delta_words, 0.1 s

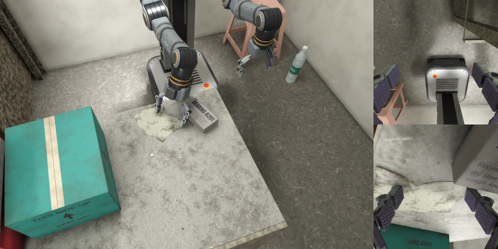R -55 801 549, -23 91 -34, 84 1 -55, 97. L 261 761 739, 0 100 0, -95 0 -32, 106. Camera 1590, 1 84 55, 100 -1 0

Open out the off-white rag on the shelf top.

R right 3 down 4 near 1 cw 1 tipright 1 close 2 L down 1 near 1
